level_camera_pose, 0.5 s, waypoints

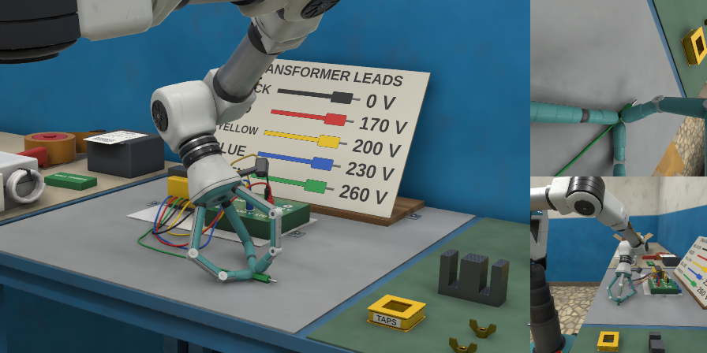R 5 443 1143, 43 78 -45, -17 -42 -89, 6, tips 0 -7 167, 9 5 166, -8 6 167. Camera 432, 0 24 97, 100 -2 0
R501611536543578455483458411006t500500500i500500500m500500500

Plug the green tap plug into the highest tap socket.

R501593538523592467483470406000t500503499i497498500m503497498
